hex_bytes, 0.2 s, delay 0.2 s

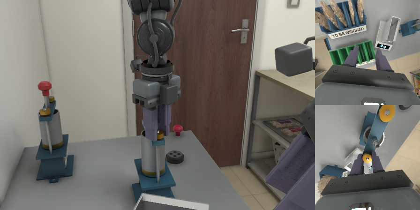R -2 287 602, 0 100 0, 73 0 68, 27. L 141 212 280, -44 89 10, 22 0 98, 50. Camera 496, 0 35 94, 100 1 0

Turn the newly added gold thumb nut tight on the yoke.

8028028047F37FCC82FF580080080080080080076E
